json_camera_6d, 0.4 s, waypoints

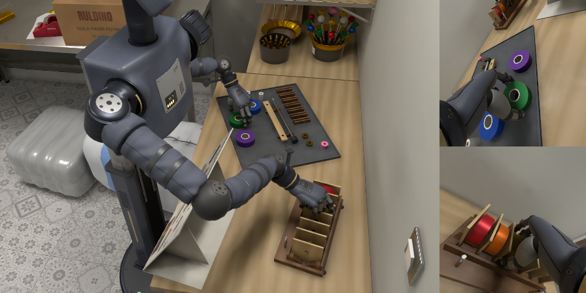R 305 198 1341, 28 76 59, 87 6 -49, 47, tips 16 4 124, 15 87 125, 6 45 63, -10 43 56, -22 42 51. L 76 -118 1757, 4 72 69, -65 -51 57, 73, tips 16 -6 125, 23 -96 127, 7 -91 125, -10 -40 63, -21 -39 57. Base. Camera 1170, -4 -72 -69
{"right": {"position": [0.305, 0.198, 1.341], "rotation": [0.405, -0.649, 0.643, 0.870, 0.058, -0.490], "gripper": 0.047, "thumb": [0.016, 0.004, 0.124], "index": [0.015, 0.087, 0.125], "middle": [0.006, 0.045, 0.063], "ring": [-0.010, 0.043, 0.056], "little": [-0.022, 0.042, 0.051]}, "left": {"position": [0.076, -0.118, 1.757], "rotation": [-0.763, 0.472, -0.443, -0.645, -0.507, 0.571], "gripper": 0.073, "thumb": [0.016, -0.006, 0.125], "index": [0.023, -0.096, 0.127], "middle": [0.007, -0.091, 0.125], "ring": [-0.010, -0.040, 0.063], "little": [-0.021, -0.039, 0.057]}, "base": [0.000, 0.000, 0.000]}

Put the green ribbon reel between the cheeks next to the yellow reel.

{"right": {"position": [0.304, 0.198, 1.340], "rotation": [0.406, -0.649, 0.643, 0.870, 0.059, -0.490], "gripper": 0.057, "thumb": [0.016, -0.003, 0.124], "index": [0.016, 0.097, 0.125], "middle": [0.006, 0.044, 0.068], "ring": [-0.010, 0.043, 0.059], "little": [-0.022, 0.041, 0.055]}, "left": {"position": [0.084, -0.148, 1.715], "rotation": [-0.720, 0.464, -0.517, -0.694, -0.468, 0.547], "gripper": 0.058, "thumb": [0.015, -0.017, 0.124], "index": [0.023, -0.094, 0.128], "middle": [0.007, -0.079, 0.124], "ring": [-0.010, -0.040, 0.059], "little": [-0.021, -0.040, 0.054]}, "base": [0.000, 0.000, 0.000]}
